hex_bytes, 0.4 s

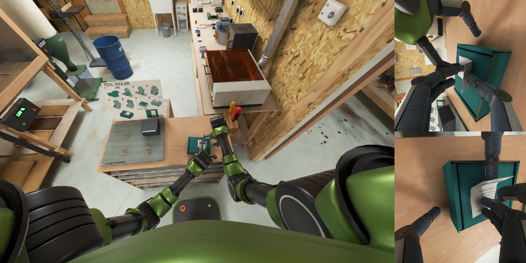R 83 835 425, -43 90 -2, -90 -43 4, 75, tips 0 -46 145, 12 45 147, -12 47 147. L 34 795 377, 4 50 86, -2 87 -50, 18, tips 0 19 145, 12 -16 146, -12 -16 146. Base. Camera 1761, 0 85 53, 100 0 0

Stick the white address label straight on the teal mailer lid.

80080080080080080086C8008008008008008008007DC7F97FC8047F2800800800E11800800800800800800800800800800800800
